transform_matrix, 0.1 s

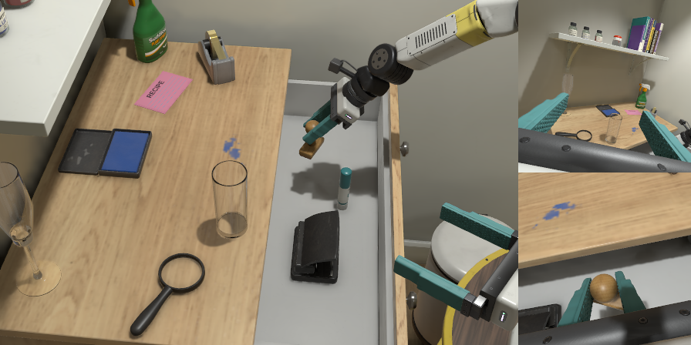R 706 -275 185, 58 22 -78, 36 -93 0, 34. L 340 263 584, 97 -24 -7, -24 -97 -5, 110. Camera 290 881 1312, 30 -63 -72, -91 -42 -1
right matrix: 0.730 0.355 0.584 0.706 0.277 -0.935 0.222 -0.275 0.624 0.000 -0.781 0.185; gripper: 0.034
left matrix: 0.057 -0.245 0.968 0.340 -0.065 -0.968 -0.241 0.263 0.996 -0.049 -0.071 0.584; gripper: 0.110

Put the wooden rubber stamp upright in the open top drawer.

right matrix: 0.729 0.353 0.587 0.717 0.276 -0.936 0.220 -0.296 0.627 0.001 -0.779 0.138; gripper: 0.024
left matrix: 0.056 -0.244 0.968 0.340 -0.064 -0.969 -0.240 0.263 0.996 -0.049 -0.070 0.584
